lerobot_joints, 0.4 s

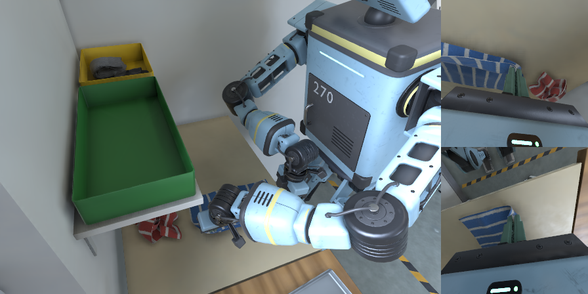R joints 72 -1 -99 102 56 -89 111, 258 86 846, 6 0 -100, 9 100 1, 2. L joints 84 27 -100 78 88 -52 -39, 515 89 838, 6 -33 -94, 100 2 6, 2. Torso joints 502. Base. Camera 669 521 1553, -29 -71 -65, -93 36 1
{"right_j1.pos": 72.0, "right_j2.pos": -1.1, "right_j3.pos": -99.2, "right_j4.pos": 102.0, "right_j5.pos": 56.4, "right_j6.pos": -89.5, "right_j7.pos": 111.3, "right_grip.pos": 2, "left_j1.pos": 84.2, "left_j2.pos": 26.6, "left_j3.pos": -100.3, "left_j4.pos": 78.0, "left_j5.pos": 87.8, "left_j6.pos": -52.0, "left_j7.pos": -39.5, "left_grip.pos": 2, "t1.pos": 501.9, "forward.pos": 0.0, "left.pos": 0.0, "turn_left.pos": 0.0}

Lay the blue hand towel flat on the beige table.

{"right_j1.pos": 68.9, "right_j2.pos": -6.9, "right_j3.pos": -100.6, "right_j4.pos": 92.1, "right_j5.pos": 54.3, "right_j6.pos": -86.5, "right_j7.pos": 108.9, "right_grip.pos": 0, "left_j1.pos": 82.2, "left_j2.pos": 25.9, "left_j3.pos": -100.4, "left_j4.pos": 71.3, "left_j5.pos": 90.7, "left_j6.pos": -55.9, "left_j7.pos": -46.2, "left_grip.pos": 2, "t1.pos": 502.0, "forward.pos": 0.0, "left.pos": -0.1, "turn_left.pos": 0.0}
